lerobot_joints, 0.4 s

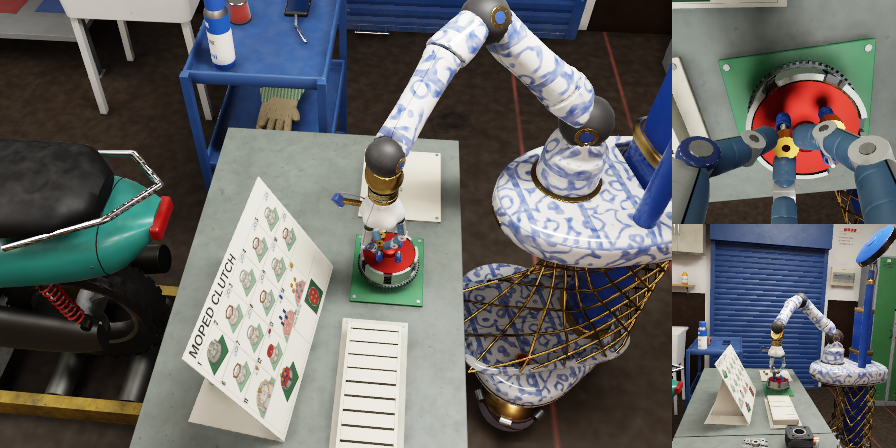R joints 22 43 52 98 -39 59 -173, 523 124 121, 0 0 -100, -79 -61 0, 13, tips 0 -14 146, 14 8 146, -12 7 146. Torso joints 506. Base. Camera 735 972 1212, -9 -64 -76, -99 15 -1
{"j1.pos": 21.8, "j2.pos": 43.1, "j3.pos": 52.4, "j4.pos": 98.4, "j5.pos": -39.2, "j6.pos": 58.6, "j7.pos": -173.1, "grip.pos": 9, "thumb_x.pos": 0.0, "thumb_y.pos": -13.8, "thumb_z.pos": 145.8, "index_x.pos": 14.4, "index_y.pos": 7.7, "index_z.pos": 145.7, "middle_x.pos": -11.9, "middle_y.pos": 7.2, "middle_z.pos": 145.6, "t1.pos": 506.2, "forward.pos": 0.0, "left.pos": 0.0, "turn_left.pos": 0.0}

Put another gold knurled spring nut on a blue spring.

{"j1.pos": 22.5, "j2.pos": 45.2, "j3.pos": 54.4, "j4.pos": 99.1, "j5.pos": -43.2, "j6.pos": 58.7, "j7.pos": -169.8, "grip.pos": 0, "thumb_x.pos": 0.0, "thumb_y.pos": -4.6, "thumb_z.pos": 141.8, "index_x.pos": 0.0, "index_y.pos": -0.8, "index_z.pos": 137.7, "middle_x.pos": 1.6, "middle_y.pos": 0.8, "middle_z.pos": 138.5, "t1.pos": 507.5, "forward.pos": -0.2, "left.pos": 0.0, "turn_left.pos": 0.0}
